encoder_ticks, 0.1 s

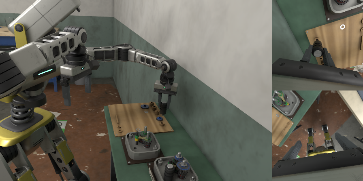R joints 115 24 -81 117 -61 96 -83, 289 -37 288, 0 0 -100, 0 -100 0, 110. L joints 90 53 -91 76 -90 89 -62, 519 352 124, 0 0 -100, -100 -8 0, 33. Torso joints 391. Base. Camera 719 -609 621, -32 86 -40, 93 37 5
3351,2316,1130,3375,1352,3142,1098,110,3076,2646,1009,2911,1028,3063,1344,33,391,0,0,2048

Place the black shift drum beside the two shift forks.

3351,2317,1130,3376,1352,3141,1099,110,3146,2626,1009,2948,1061,3124,1401,0,391,0,0,2048
